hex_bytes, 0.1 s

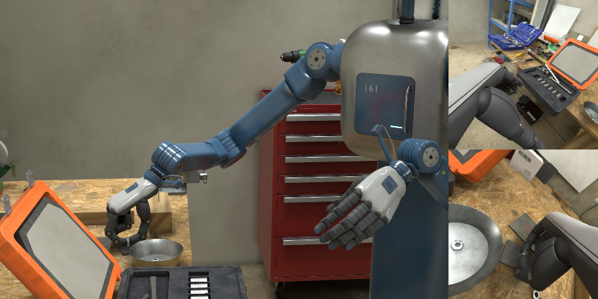R -279 686 1617, -5 100 -2, -93 -6 -37, 0, tips 24 54 154, 27 77 157, 9 64 89, -14 61 79, -31 59 72. L 252 515 1373, -72 66 22, 30 1 95, 136, tips 21 15 175, 30 -148 177, 6 -149 178, -18 -150 173, -40 -147 146. Camera 698, 0 24 97, 100 0 0

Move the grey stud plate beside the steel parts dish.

8007FF817800800800FFF800800800800800800800800800800800800800800800800800800800800800000800800800800800800800800800800800800800800800
